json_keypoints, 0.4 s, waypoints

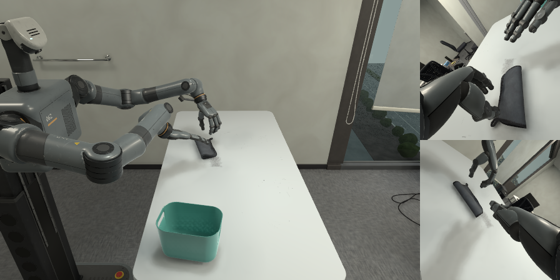R 537 125 87, 17 -4 -98, 82 55 12, 28, tips 58 103 74, 33 143 97, 6 153 101, -22 144 97. L 629 354 87, -1 -1 -100, -74 67 0, 42, tips 17 -17 124, 26 -76 125, 6 -76 125, -15 -76 121. Camera 658 -917 711, -1 88 -47, 100 1 -1
{"right": {"points": [515.8, 130.4, 204.8, 516.6, 112.1, 83.8, 556.5, 138.8, 89.7], "thumb": [57.8, 102.9, 74.1], "index": [33.3, 142.8, 96.9], "middle": [5.6, 152.8, 101.4], "ring": [-21.8, 144.0, 97.1]}, "left": {"points": [630.3, 355.2, 206.6, 606.3, 375.1, 86.6, 652.4, 333.0, 86.7], "thumb": [16.7, -17.3, 123.9], "index": [26.2, -76.2, 124.9], "middle": [5.6, -76.3, 125.0], "ring": [-15.2, -76.2, 120.9]}}

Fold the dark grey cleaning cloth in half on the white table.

{"right": {"points": [501.0, 166.2, 157.2, 507.4, 148.4, 36.2, 543.9, 179.1, 43.3], "thumb": [57.8, 103.4, 74.5], "index": [33.1, 142.5, 97.5], "middle": [5.6, 152.0, 102.1], "ring": [-21.6, 143.8, 97.1]}, "left": {"points": [609.0, 389.3, 205.3, 602.7, 404.7, 82.5, 622.8, 346.2, 89.9], "thumb": [16.6, -17.4, 123.9], "index": [26.6, -76.7, 124.2], "ring": [-15.6, -76.2, 120.9]}}
